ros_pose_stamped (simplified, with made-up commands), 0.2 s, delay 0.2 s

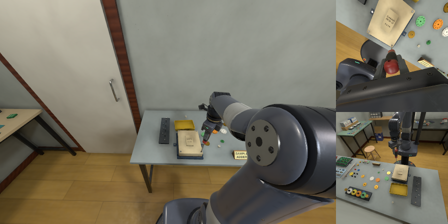R 409 -52 1024, 1 0 -100, 74 -67 1, 31. Base. Camera 25 155 1505, 77 1 -64, 2 -100 0
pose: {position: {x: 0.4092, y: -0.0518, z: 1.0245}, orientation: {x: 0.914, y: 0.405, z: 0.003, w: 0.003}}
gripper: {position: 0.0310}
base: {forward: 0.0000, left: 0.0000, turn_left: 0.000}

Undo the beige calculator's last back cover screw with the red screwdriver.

pose: {position: {x: 0.4110, y: -0.0514, z: 1.0204}, orientation: {x: 0.632, y: 0.775, z: 0.003, w: 0.004}}
gripper: {position: 0.0218}
